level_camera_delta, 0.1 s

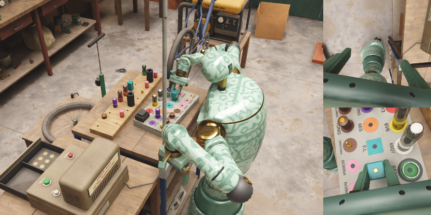R 73 1300 1698, -30 83 -47, -85 0 53, 29. L 42 1056 882, 0 100 1, -72 0 69, 110. Base. Camera 1390, 0 64 77, 100 0 0

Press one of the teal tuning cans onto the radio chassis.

R500497501500500499515 L500500500 B500500500
